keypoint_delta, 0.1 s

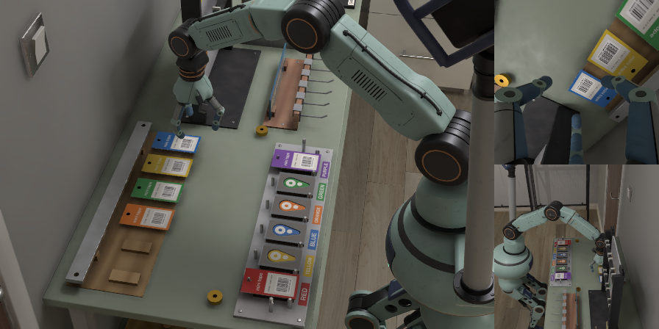R -133 1229 1461, 0 100 0, -98 0 18, 85, tips 0 -50 147, 44 25 147, -44 25 147. Base. Camera 2121, 0 68 73, 100 0 0

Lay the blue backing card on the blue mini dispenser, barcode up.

R475530512502501499493499501t500500500i500500500m500501500 B500500500
